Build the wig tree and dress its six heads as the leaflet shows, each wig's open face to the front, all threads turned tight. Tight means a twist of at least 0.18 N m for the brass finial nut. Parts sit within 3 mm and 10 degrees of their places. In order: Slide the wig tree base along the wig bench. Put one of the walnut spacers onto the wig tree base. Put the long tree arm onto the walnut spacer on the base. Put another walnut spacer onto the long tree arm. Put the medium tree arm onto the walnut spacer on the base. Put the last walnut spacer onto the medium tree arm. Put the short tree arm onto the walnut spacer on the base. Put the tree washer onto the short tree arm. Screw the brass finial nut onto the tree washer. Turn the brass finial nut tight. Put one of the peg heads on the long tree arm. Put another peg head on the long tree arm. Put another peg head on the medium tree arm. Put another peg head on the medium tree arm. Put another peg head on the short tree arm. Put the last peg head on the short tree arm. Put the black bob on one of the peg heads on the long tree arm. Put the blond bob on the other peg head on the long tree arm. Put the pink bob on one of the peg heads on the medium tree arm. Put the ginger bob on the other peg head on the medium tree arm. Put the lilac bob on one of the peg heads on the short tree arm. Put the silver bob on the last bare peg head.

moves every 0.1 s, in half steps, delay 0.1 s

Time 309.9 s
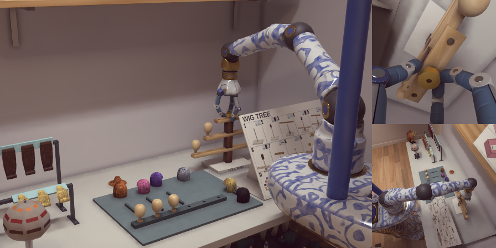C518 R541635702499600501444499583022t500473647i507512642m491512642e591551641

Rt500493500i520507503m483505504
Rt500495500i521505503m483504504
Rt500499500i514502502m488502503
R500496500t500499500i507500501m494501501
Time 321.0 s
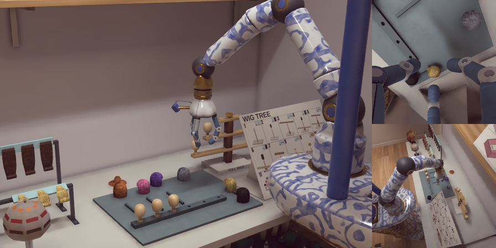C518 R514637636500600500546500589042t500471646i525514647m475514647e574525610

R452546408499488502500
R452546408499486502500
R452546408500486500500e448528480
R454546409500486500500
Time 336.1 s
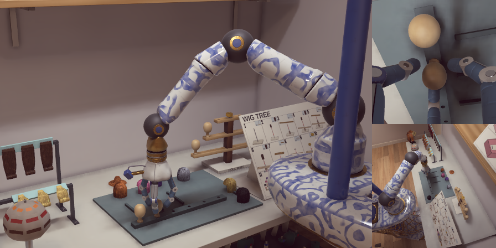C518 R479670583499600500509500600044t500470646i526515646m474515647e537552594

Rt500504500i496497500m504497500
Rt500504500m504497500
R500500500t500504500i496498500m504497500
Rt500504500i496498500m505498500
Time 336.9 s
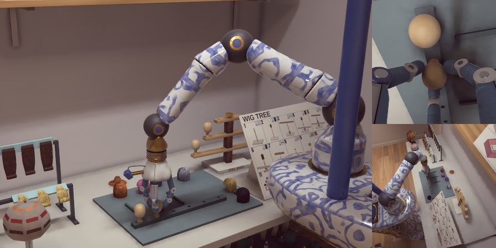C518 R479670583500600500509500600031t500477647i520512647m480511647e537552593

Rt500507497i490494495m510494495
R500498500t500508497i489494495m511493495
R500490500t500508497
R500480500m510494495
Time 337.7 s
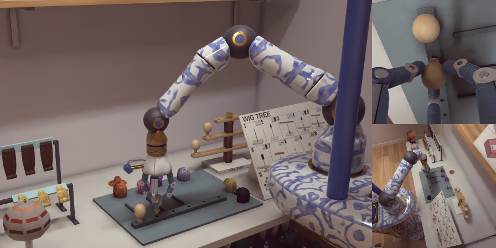C518 R479665583499600500509500600028t500478646i519511646m482510646e539548593

R500480500
hold
R500498500
hold
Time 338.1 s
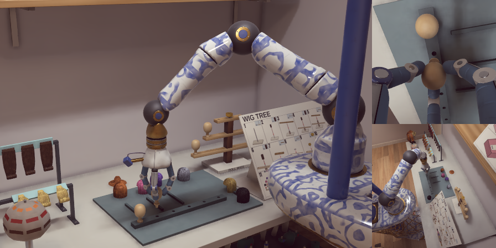C518 R479660583499600500509500600028t500478646i519511646m482510646e541546594

R503498503
R510492519
R519484540
R533474564
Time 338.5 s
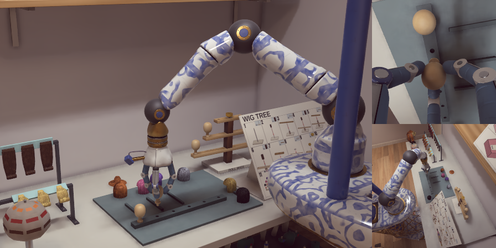C518 R480659585499600500509500600028t500478646i519511646m482510646e541545595

R541466582500502500500
R546464593
R547462595499502497500
R549462596499502497500
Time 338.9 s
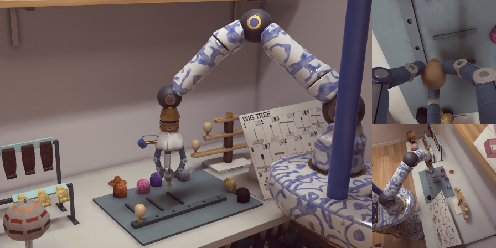C518 R489652603499600500510500600028t500478646i519511646m482510646e550538603

R549462596e556480543
R547462595500502500500
R548462598
R546462597
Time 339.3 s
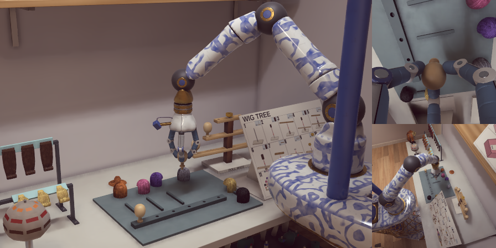C518 R499644624499600500511500599028t500478646i519511646m482510646e562534611

R548464598500502500500
R547464595
R547464595499502497500
R548462598501502498500
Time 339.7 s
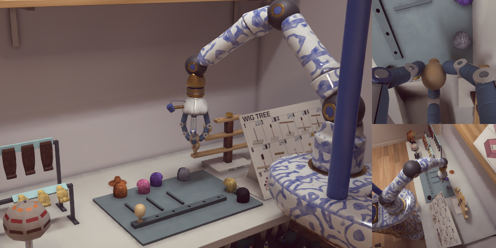C518 R508637642499600499512501599028t500478646i519511646m482510646e572531617

R547464595500502500500e538506530
R549462596500502500500e535512531
R549464596e528516528
R547466595501502498500e521518528
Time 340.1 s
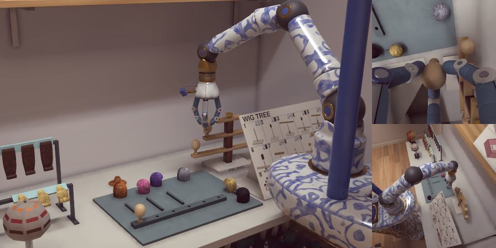C518 R520628666500600499514501599028t500478646i519511646m482510646e580532624

R545466595
R544468590
R541472582500502500500
R533482564
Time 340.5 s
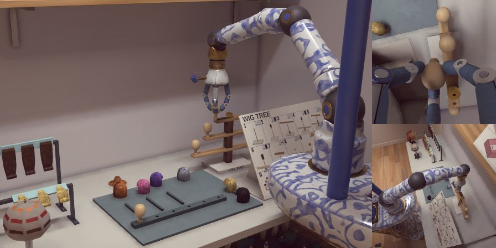C518 R529620686500600499514501599028t500478646i519511646m482510646e584537630

R523494545
R512498524
R503498508
hold
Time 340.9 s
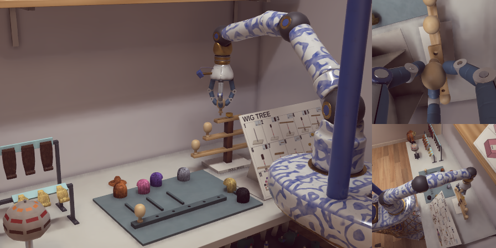C518 R533619694500600499515501599028t500478646i519511646m482510646e585542634

hold
R492512499
R485522499
R488522498
R496518499
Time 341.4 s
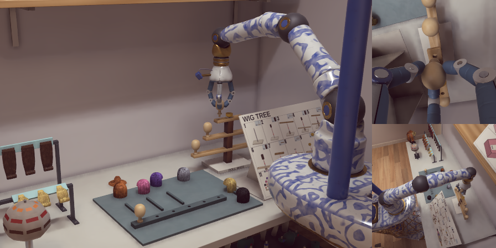C518 R532621694500600499515501599028t500478646i519511646m482510646e584543634

hold
R500504500
hold
hold
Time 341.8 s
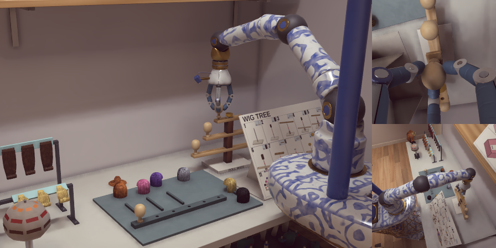C518 R531624694500600499515501599028t500478646i519511646m482510646e583544635

R500506500
R500512500
R500510500
hold
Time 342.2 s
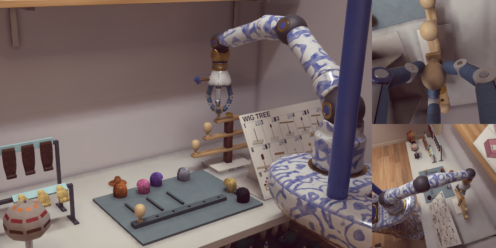C518 R531625694500600499515501599028t500478646i519511646m482510646e583545635

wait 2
Rt500504498i495497498m505497498
Rt500499500i499500500m501500500
Ri501500500m499500500
Rt500499500i501501500m499501500
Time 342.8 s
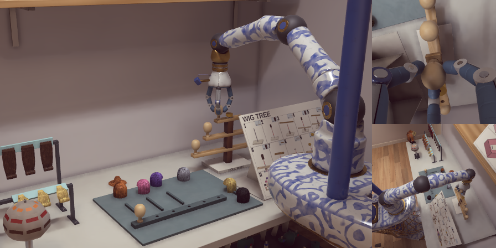C518 R531625694500600499515501599029t500477646i520511646m481511646e583545635

Rt500498500i502501500m498501500
Rt500497500i502501500m498501500
Rt500495500i505503500m494503500
Rm495503500
hold
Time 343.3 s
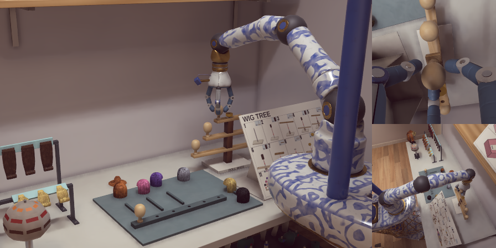C518 R531625694500600499515501599038t500472646i524513646m477513647e583545635

hold
Rt500499500
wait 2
R500478500
R499456497
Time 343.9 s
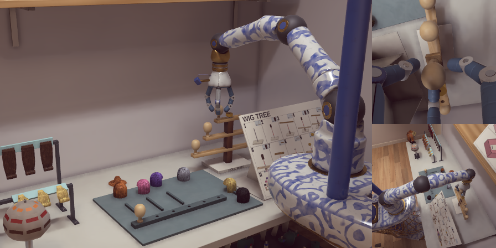C518 R531625694500600499515501599044t500470646i526515646m474515647e583545635

R489446479
R477452459
R463482434e498466471
R453516415500498500500e494470470
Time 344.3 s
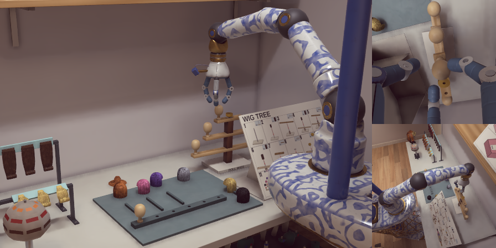C518 R529616690500600499515501599044t500470646i526515646m474515647e583539631

R449532405e488472470
R447534404
R449536405500498500500
R449536405
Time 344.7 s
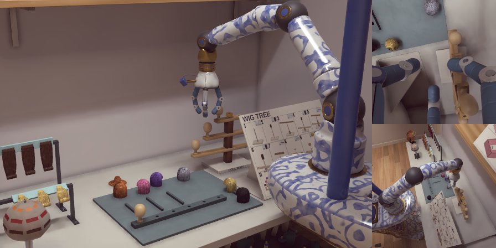C518 R517622668500600500514500599044t500470646i526515646m474515647e580533625

R449536405
R448536407499498502500
R448536407
R451536406e463506479
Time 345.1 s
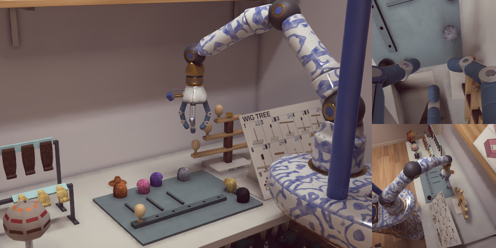C518 R506630647500600500513500599044t500470646i526515646m474515647e573531618

R451536406500498500500e460510480
R448536407
R449536405
R449536405500498500500
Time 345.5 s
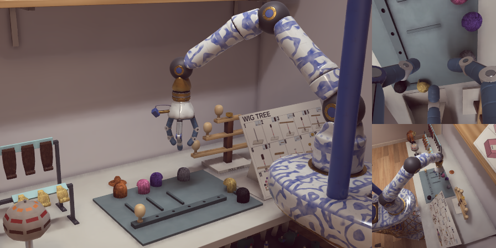C518 R495638627500600500512500599044t500470646i526515646m474515647e564533613

R448538407
R448538407
R449536405499498502500
R450536408e452532464
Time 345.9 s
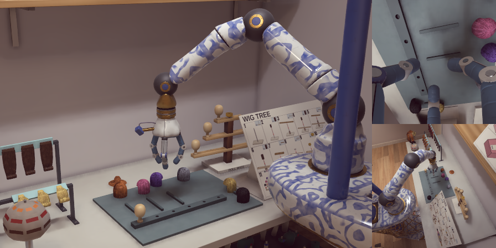C518 R485645609501600500511500599044t500470646i526515646m474515647e553538606

R450536408e450538463
R448536407500498500500e451540455
R452534413e453540454
R456532419501498503500e459540456
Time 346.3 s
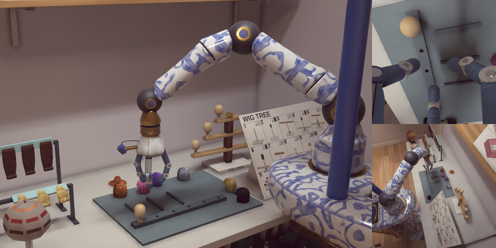C518 R475653589501600500510500600044t500470646i526515646m474515647e542546597

R468524438
R478516457
R489508479
hold
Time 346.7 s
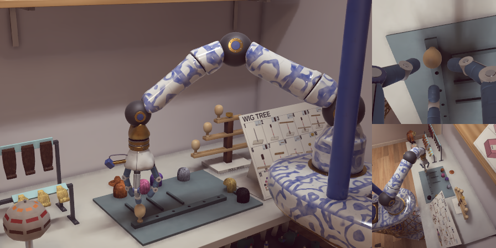C518 R467658575500600500509500600044t500470646i526515646m474515647e535553589

hold
hold
hold
R500512500
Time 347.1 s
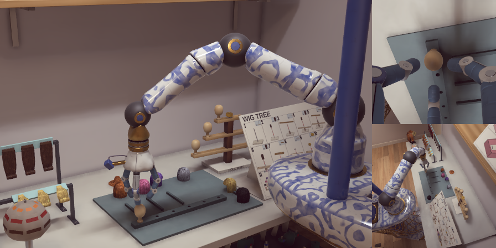C518 R467659574500600500509500600044t500470646i526515646m474515647e534553588

R501528498
R501536498
R501536498
R500532500
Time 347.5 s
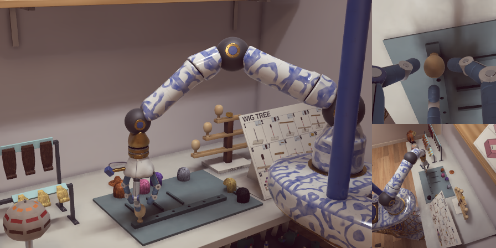C518 R467665574500600500509500600044t500470646i526515646m474515647e533556588

R500528500
R500516500
R500506500
hold
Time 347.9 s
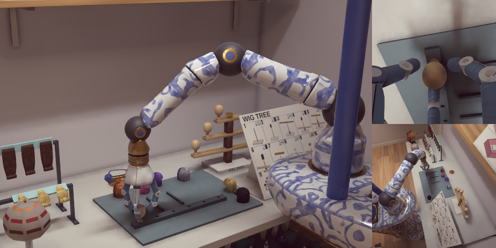C518 R467670574500600500509500600044t500470646i526515646m474515647e531560588

Rt500502500i498499500m503499500
Rt500504500i496498500m504498500
Rt500504500i496498500m504498500
Rt500504500i496498500m504497500
Rt500504500i496498500m504497500
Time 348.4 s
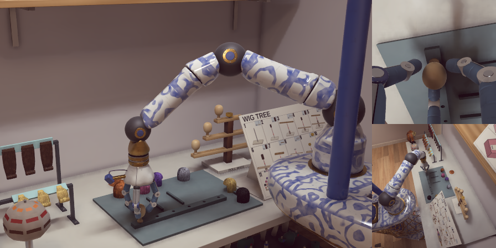C518 R467670574499600500509500600038t500473646i523513646m477513647e531560588

Rt500504500i496498500m504497500
Rt500504500i496498500m505498500
Rt500501500i498499499m502499499
Rt500504498i494497497m506497497
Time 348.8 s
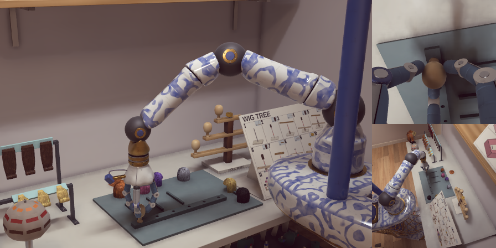C518 R467670574499600500509500600030t500477647i520512647m480511647e531560588

Rt500507497i490494495m510494495
R500498500t500508497i489494495m511494495
R500490500
R500480500m510494495
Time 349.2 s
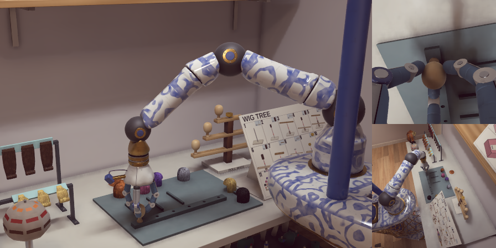C518 R467670574500600500509500600028t500477646i519511646m482510646e531560588

R500470500t500507497
R500464500
R500464500
R500468500
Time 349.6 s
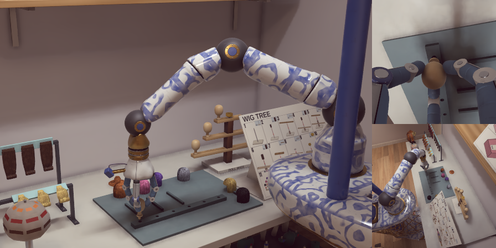C518 R467664574499600500509500600028t500478646i519511646m482510646e533556588

R502480501
hold
hold
hold
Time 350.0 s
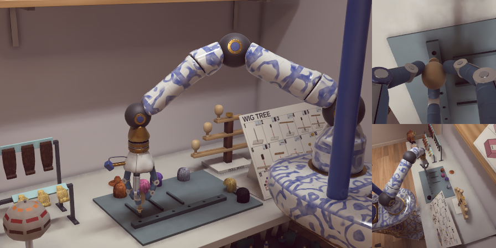C518 R467660574499600500509500600028t500478646i519511646m482510646e534553588

R511490517
R524480537
R539468560500502500500e535460542
R550462575
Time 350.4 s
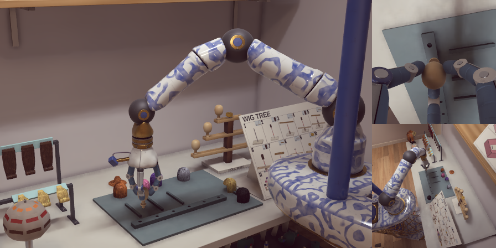C518 R470657579499600500509500600028t500478646i519511646m482510646e536551590

R557458584
R559456587498502499500
R559454587
R559456587
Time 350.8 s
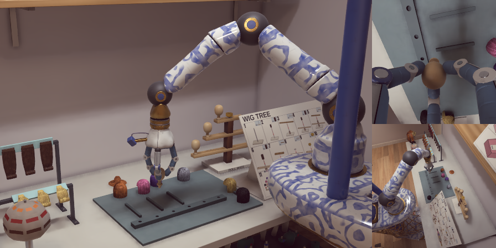C518 R481649595499600500510500599028t500478646i519511646m482510646e547540600

R559456587
R559456587501502498500e560470534
R558456589
R560458590
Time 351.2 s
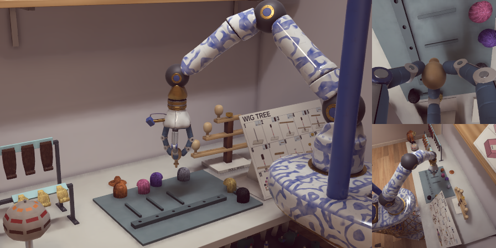C518 R495639616499600500511500599028t500478646i519511646m482510646e561532607

R559458587
R559458587498502499500
R560460590
R558462589
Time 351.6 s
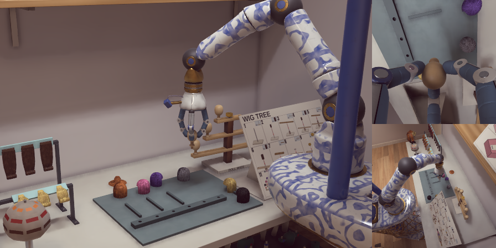C518 R506631633499600500512500599028t500478646i519511646m482510646e573527612

R559462587e546494520
R560462590501502498500e543498521
R562462590e538502519
R560464590500502500500
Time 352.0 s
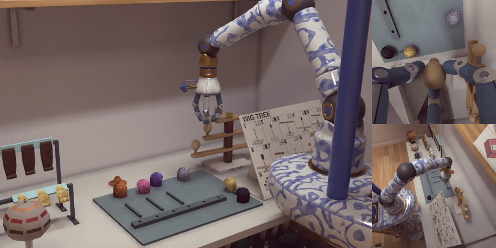C518 R519622652499600499512501599028t500478646i519511646m482510646e583525616

R560470590
R561474592
R562480595
R563488593501502498500
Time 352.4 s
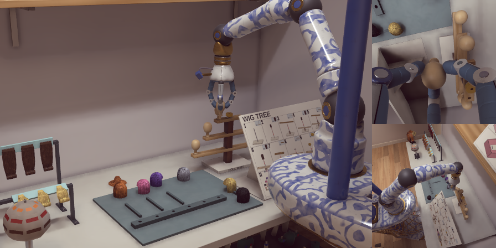C518 R532615672499600499513501599028t500478646i519511646m482510646e589527621

R563498593
R563508593
R559518587502502501500e519546546
R553522579e518548543
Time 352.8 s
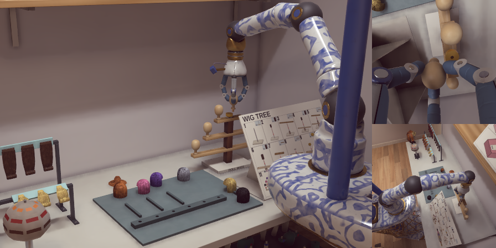C518 R547615695500600499514501599028t500478646i519511646m482510646e593534630

R543518562
R527512541
R514506520m509493496
hold
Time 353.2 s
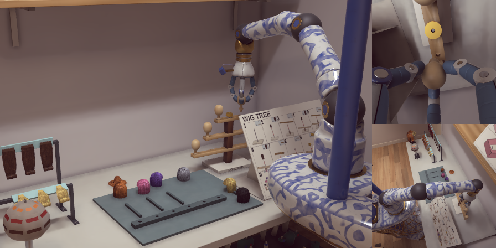C518 R554618706499600499515501599028t500478646i519511646m482510646e595543637

hold
R500498500
hold
R498502499
R491510501
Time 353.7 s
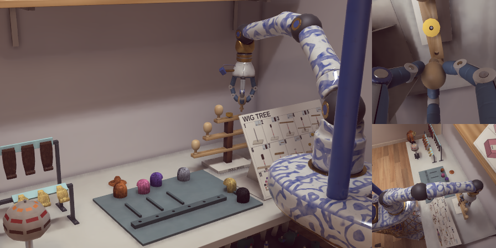C518 R555618707499600500515500599028t500477646i519511646m481510646e595544637

R486520503499500497500
R490522505
R495518502
R500508500
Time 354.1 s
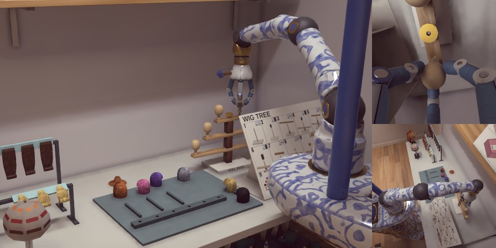C518 R553622707501600499515501599028t500477646i519511646m481510646e593547639

hold
hold
hold
hold
hold
